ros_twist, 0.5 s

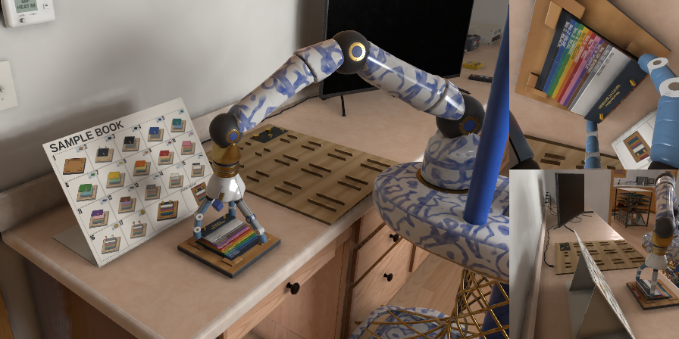R 407 474 813, 4 0 -100, 100 2 4, 142, tips 0 -112 126, 61 31 149, -61 31 149. Base. Camera -312 1235 1492, 57 -69 -45, -77 -64 1

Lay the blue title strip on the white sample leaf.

twist: {linear: {x: 0.000, y: 0.000, z: 0.000}, angular: {x: 0.00, y: 0.00, z: 0.00}}
gripper: {position: 0.142}
thumb: {thumb_x: 0.000, thumb_y: 0.000, thumb_z: 0.000}
index: {index_x: 0.049, index_y: 0.013, index_z: -0.004}
middle: {middle_x: -0.047, middle_y: 0.014, middle_z: -0.004}
cmd_vel: {linear: {x: 0.000, y: 0.000}, angular: {z: 0.000}}
